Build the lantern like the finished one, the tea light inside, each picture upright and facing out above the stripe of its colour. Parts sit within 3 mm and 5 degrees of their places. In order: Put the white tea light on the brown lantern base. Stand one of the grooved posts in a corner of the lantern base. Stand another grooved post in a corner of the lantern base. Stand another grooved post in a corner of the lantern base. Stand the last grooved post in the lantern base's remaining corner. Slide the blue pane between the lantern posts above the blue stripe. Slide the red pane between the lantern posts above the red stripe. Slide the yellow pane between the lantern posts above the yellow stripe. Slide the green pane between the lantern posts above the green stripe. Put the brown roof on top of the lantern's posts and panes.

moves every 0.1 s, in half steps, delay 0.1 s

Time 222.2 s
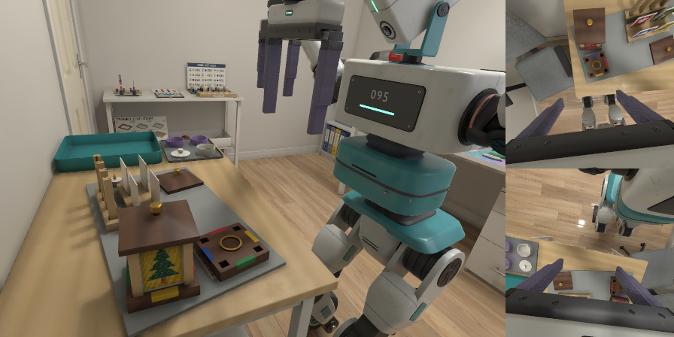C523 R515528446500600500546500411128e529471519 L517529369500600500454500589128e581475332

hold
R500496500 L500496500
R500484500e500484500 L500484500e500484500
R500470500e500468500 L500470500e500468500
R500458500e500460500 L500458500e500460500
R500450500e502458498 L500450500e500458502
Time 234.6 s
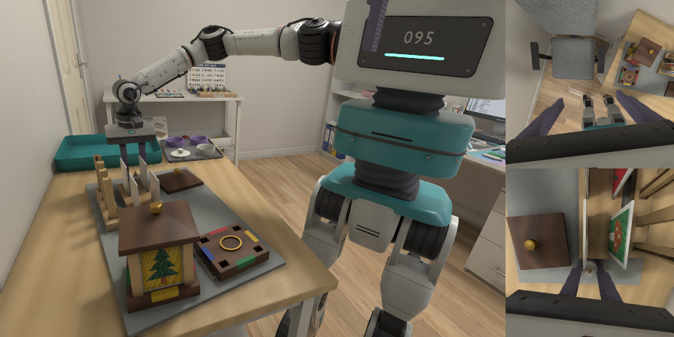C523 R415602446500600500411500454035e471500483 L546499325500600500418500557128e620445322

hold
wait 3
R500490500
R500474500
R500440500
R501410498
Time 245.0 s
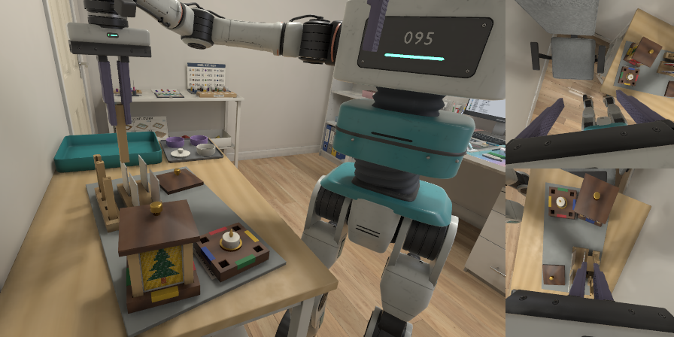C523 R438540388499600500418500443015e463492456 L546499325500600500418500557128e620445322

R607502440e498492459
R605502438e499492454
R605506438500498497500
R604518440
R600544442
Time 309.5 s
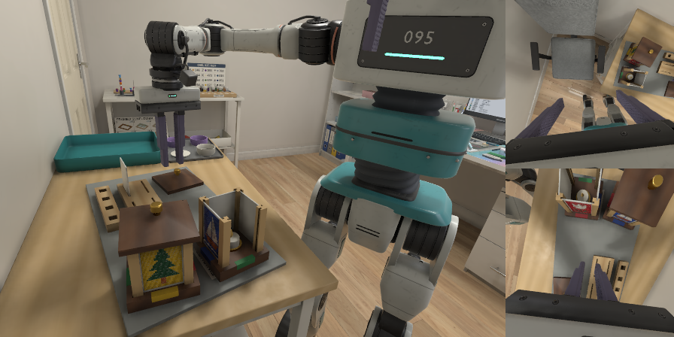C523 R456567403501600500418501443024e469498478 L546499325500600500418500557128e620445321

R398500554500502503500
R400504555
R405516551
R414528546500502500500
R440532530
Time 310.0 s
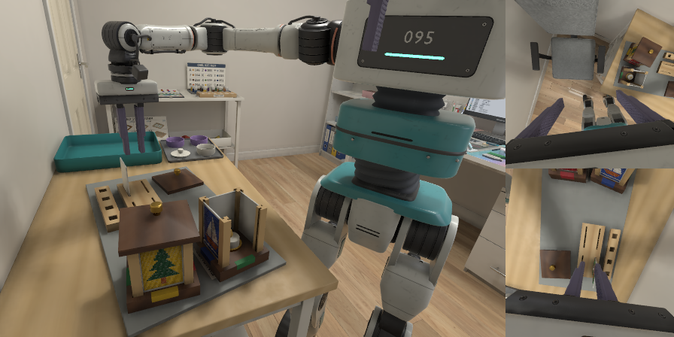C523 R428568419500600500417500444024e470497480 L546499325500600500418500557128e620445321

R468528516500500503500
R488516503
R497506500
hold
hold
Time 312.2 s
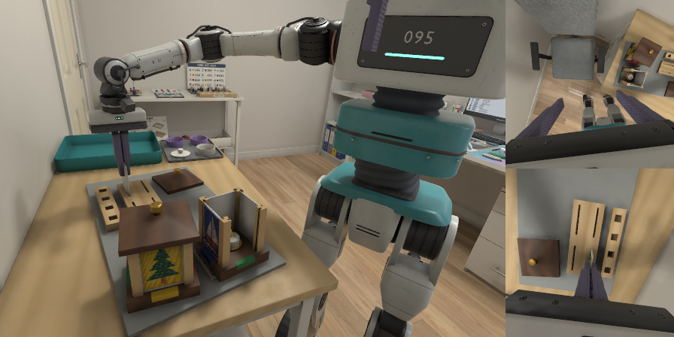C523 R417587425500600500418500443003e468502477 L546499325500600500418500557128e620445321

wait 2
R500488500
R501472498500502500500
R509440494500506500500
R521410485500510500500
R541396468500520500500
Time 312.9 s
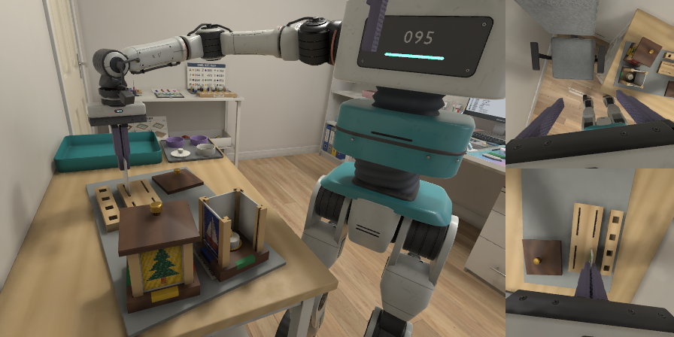C523 R418580424500600500416500445002e469500478 L546499325500600500418500557128e620445321

R562398454501532498500
R576404444501540498500
R584414437501544498500
R590442432500546497500
R595468429500548497500
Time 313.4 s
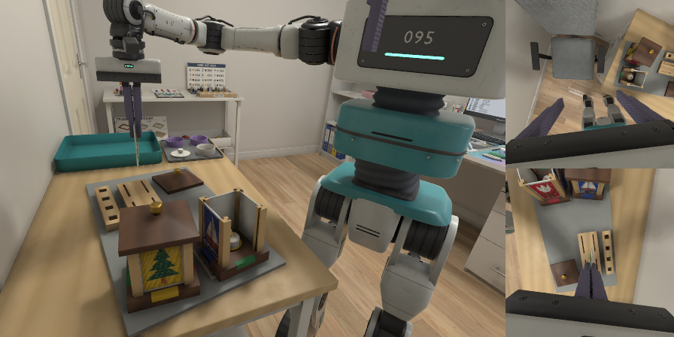C523 R435553411499600500404499473002e468497478 L546499325500600500418500557128e620445321

R595486429500550497500e483502455
R595496429498550499500e484500451
R596502427498550499500
R595502429500552500500
R595500429501552498500
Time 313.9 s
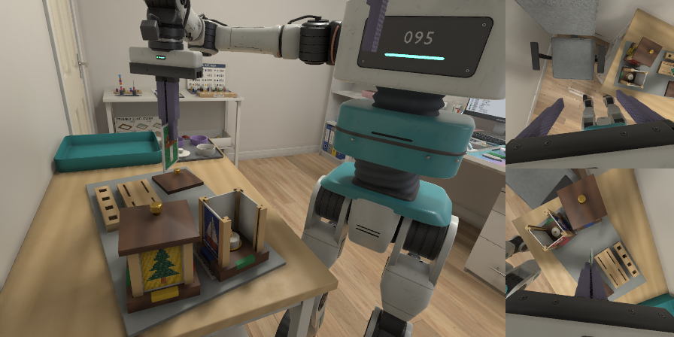C523 R461549391499600500402499520002e464498465 L546499325500600500418500557128e620445321

R595500429500550497500
R595500429498550499500
R594502430498552499500
R589510434498550499500e509502410
R580518439498544499500e513492418
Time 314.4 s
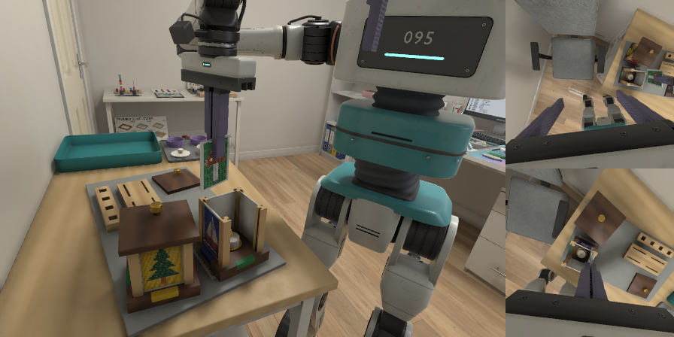C523 R488549372500600501423500564002e463500439 L546499325500600500418500557128e620445321

R557524457500530500500e510490446
R531526478498516499500e507498473
R512516491
R503506500
R500500500500500500500
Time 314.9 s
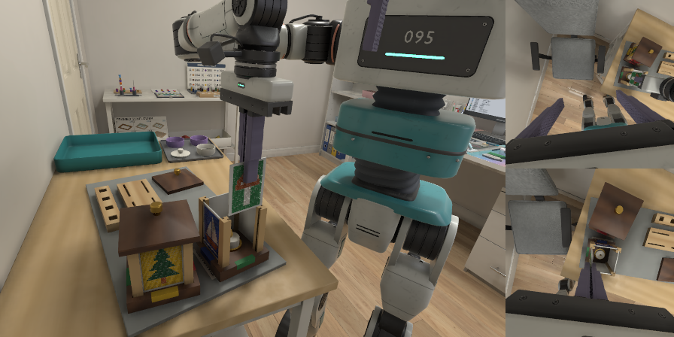C523 R501554362500600500441500580002e465499426 L546499325500600500418500557128e620445321

hold
hold
R499504502
R499508502500502500500
R499510502
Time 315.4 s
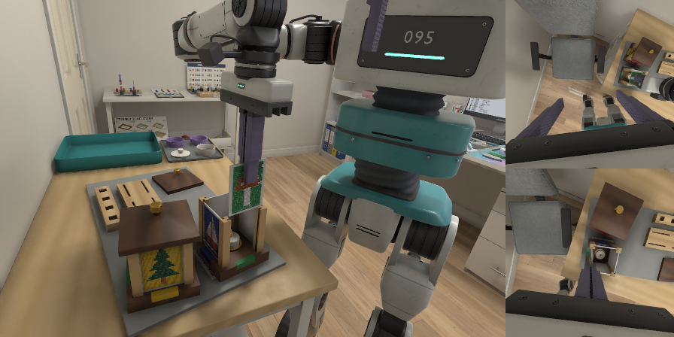C523 R501554362500600500441500580002e465500427 L546499325500600500418500557128e620445321

R497510500
R500510500
R500510500
hold
R500502500
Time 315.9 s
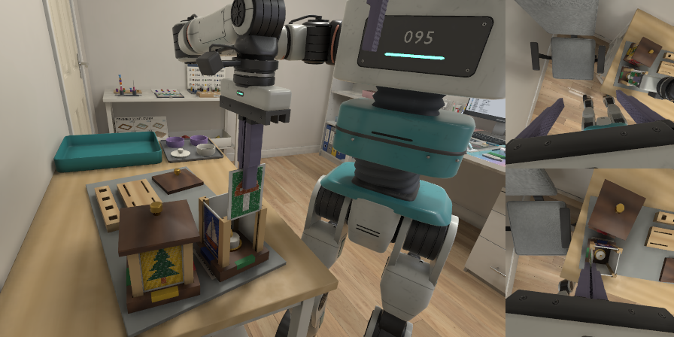C523 R501558362500600500441500581002e465501427 L546499325500600500418500557128e620445321

hold
hold
R500506500
R500516500
R500534500
R500552500
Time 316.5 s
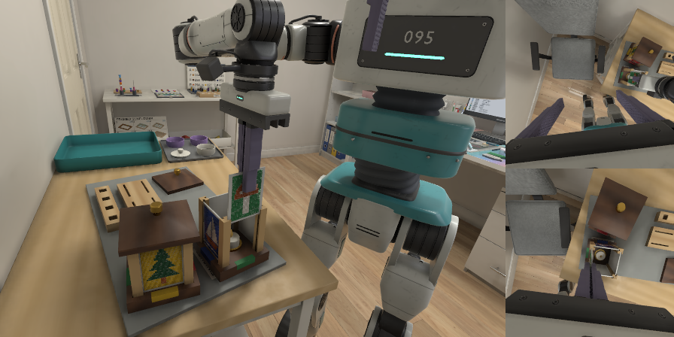C523 R501560362500600500441500581002e465502427 L546499325500600500418500557128e620445321

R500562500
R500564500
R500564500
R500558500
R500538500
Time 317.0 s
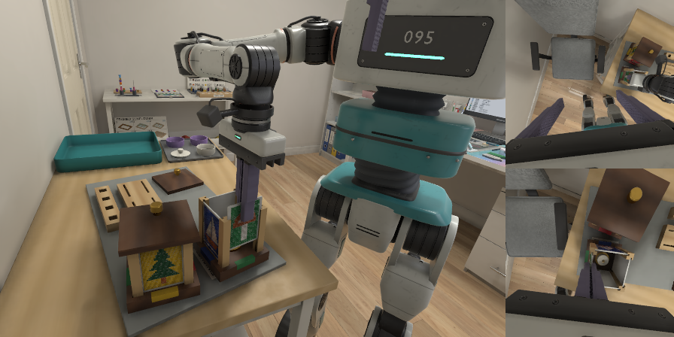C523 R501576362500600500441500581002e466509428 L546499325500600500418500557128e620445321

R500520500499500502522
R500510500
hold
hold
hold
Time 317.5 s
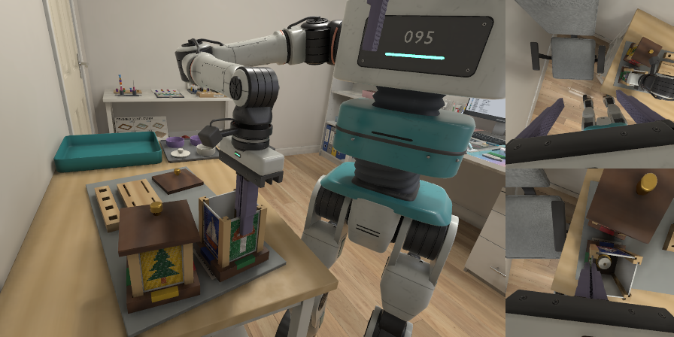C523 R501582362500600500441500581008e466512428 L546498325500600500418500557128e620445321

hold
hold
hold
R500486500
R500468500500500500520
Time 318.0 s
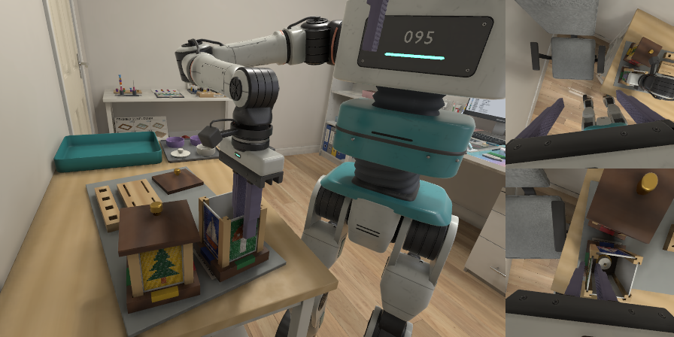C523 R501582362500600500441500581024e466512428 L546499325500600500418500557128e620445321

R499444502
R494430508
R481446529
R467472555501498498500
R451490580e487478592
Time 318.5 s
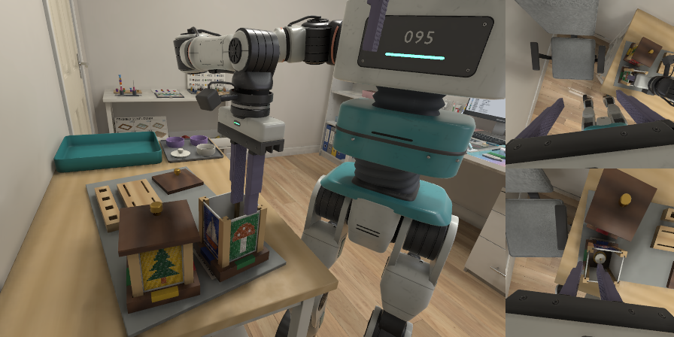C523 R499569365499600500441500581045e464506431 L546499325500600500418500557128e620445321

R440500598500498500500
R438500604500496500500
R438500604
R436502604503498500500
R436500604502498501500
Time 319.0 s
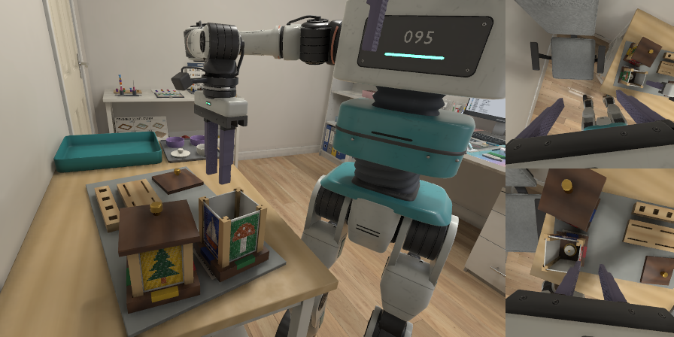C523 R485567388500600499439501579044e464501464 L546499325500600500418500557128e620445321

R436500604502498501500
R437500602
R437504602503498500500
R437512602502496501500
R438536601500496500500e554480562
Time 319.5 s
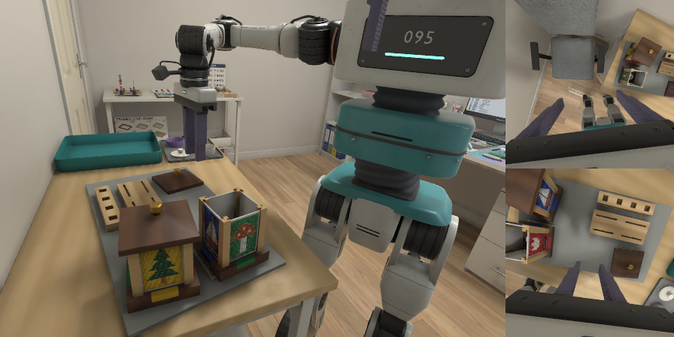C523 R467567417500600500438500578044e478493493 L546499325500600500418500557128e620445321

R439562599e542488544
R442578592502498501500
R449580582502498501500
R464560558
R481534533
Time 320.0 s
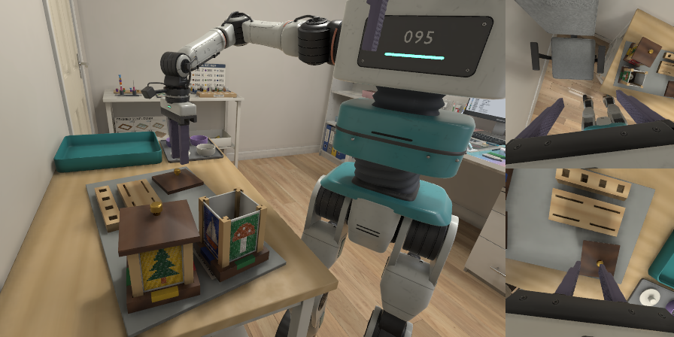C523 R449584446501600500436500577044e487489504 L546499325500600500418500557128e620445321

R492514514
hold
hold
R500498497500498500500
hold
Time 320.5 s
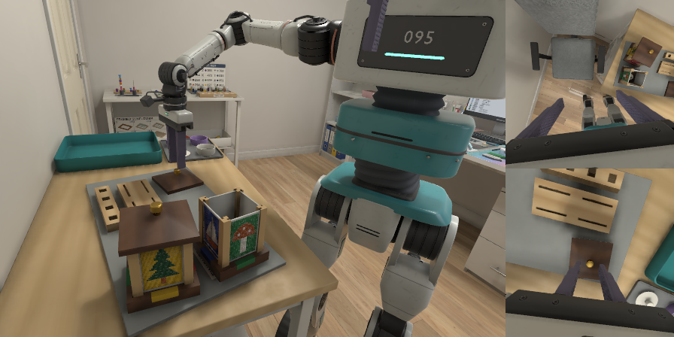C523 R446589451500600500436500577044e487488504 L546499325500600500418500557128e620445321

hold
R498506499
R498514499
R498526499
R498532499
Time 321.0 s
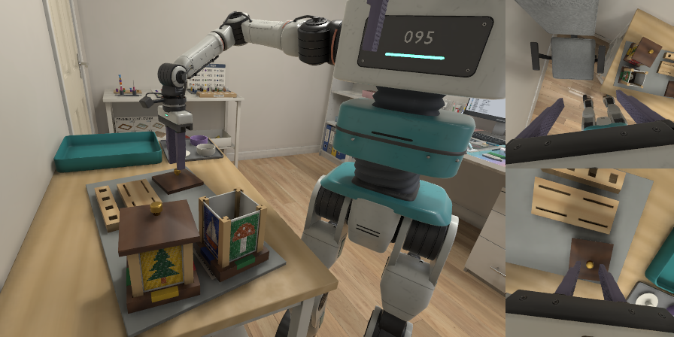C523 R446590450500600500435500576044e487489503 L546499325500600500418500557128e620445321

R500526500
R500516500
R498508499
R500502500
hold
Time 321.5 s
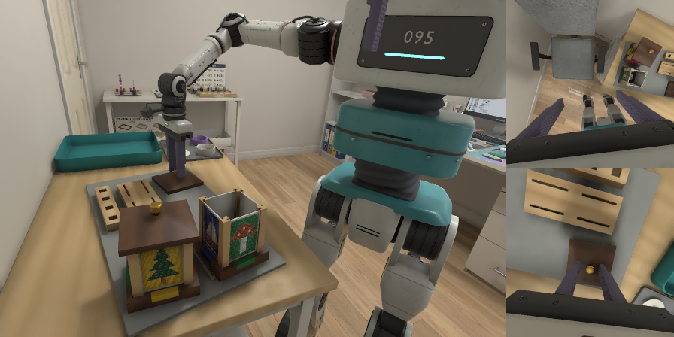C523 R446596450500600500435500576044e484490501 L546499325500600500418500557128e620445321

R500500500500500500460
R500500500500500500460
R500500500500500500460
hold
R500500500500500500477
hold
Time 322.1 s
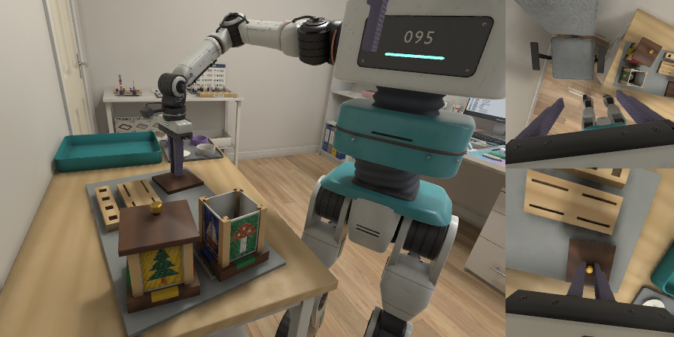C523 R446596450500600500435500576019e484490501 L546499325500600500418500557128e620445321

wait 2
R500490500
R504474495
R515444476
R527416457e513498512
R537404440500502500500e507506508
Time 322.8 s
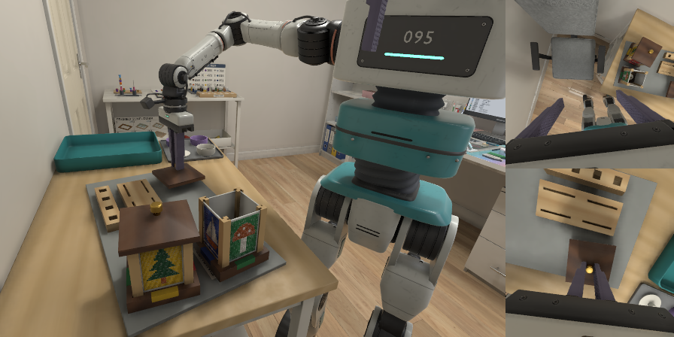C523 R447590448500600500435500576019e486489503 L546499325500600500418500557128e620445321

R545406426
R548408418500502500500
R550414415
R554430410500504497500
R559450407500504497500
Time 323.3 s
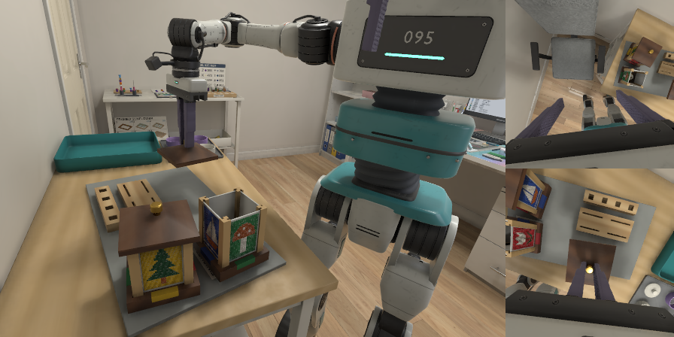C523 R461562425499600500437499577019e482491499 L546499325500600500418500557128e620445321

R559474404
R560492402500502500500
R559500400500504500500
R559500400498504499500e459516390
R560500402e470512389
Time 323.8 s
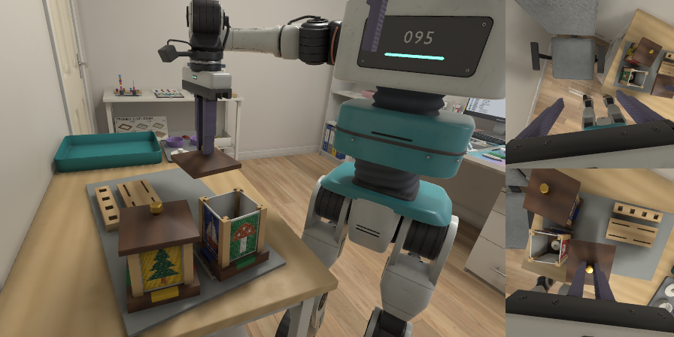C523 R476557401500600501439499579019e467498474 L546499325500600500418500557128e620445321

R559500404497502500500e481514384
R556510407e490514388
R551520418500502500500
R534524443
R519524471498502499500
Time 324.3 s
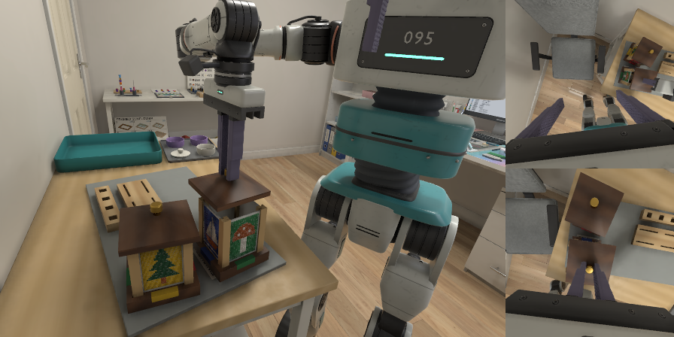C523 R493560373500600501441499581019e462502443 L546499325500600500418500557128e620445321

R507516490
hold
hold
hold
R500500500
R498504499
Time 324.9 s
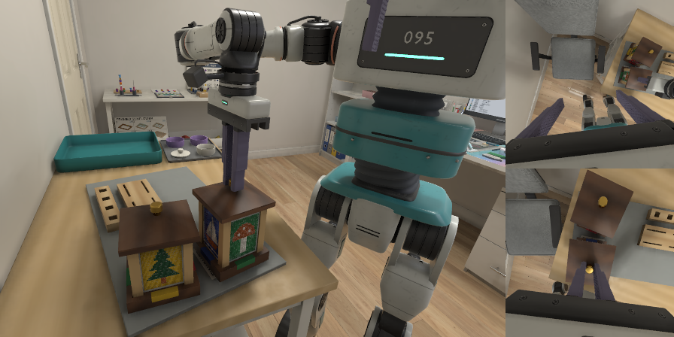C523 R494563371500600500441500581019e463503439 L546499325500600500418500557128e620445321

R498508499
R500508500
R500510500
R500510500
R500508500500500500525
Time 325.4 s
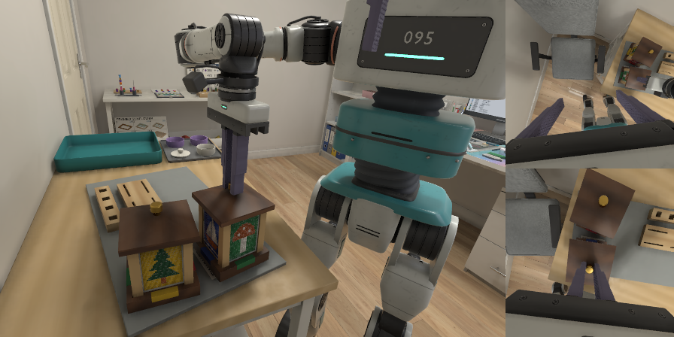C523 R494565371500600500441500581019e463504439 L546499325500600500418500557128e620445321

R500506500
hold
hold
hold
hold
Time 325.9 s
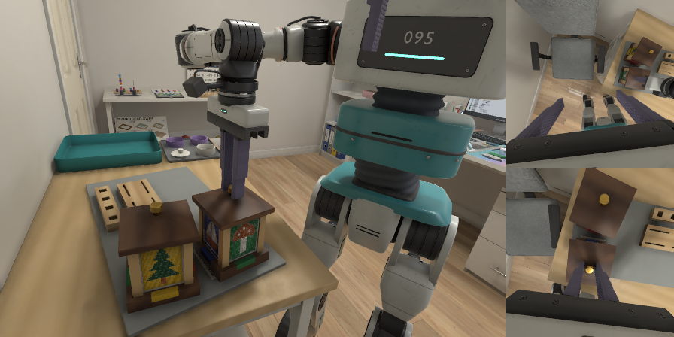C523 R494566371500600500441500581038e463505439 L546499325500600500418500557128e620445321

hold
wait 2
R502490501
R504476505500500500526
R512448521
R525420541
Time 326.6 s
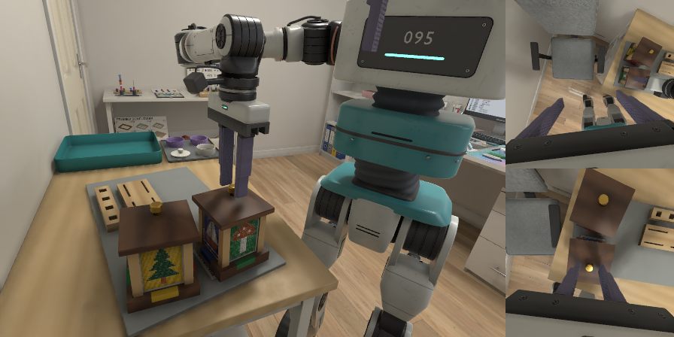C523 R494564371500600500441500581044e463504439 L546499325500600500418500557128e620445321

R538408560
R544414575
R547434582
R546454579e501470536
R534476555
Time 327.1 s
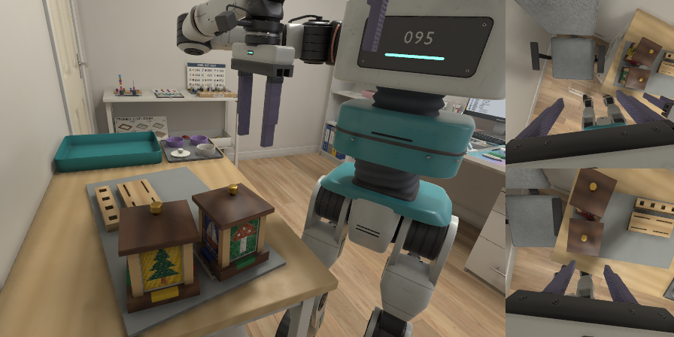C523 R503543386499600499441500581070e462495447 L546499325500600500418500557128e620445321

R520494530
R508502513
R502500504
hold
hold
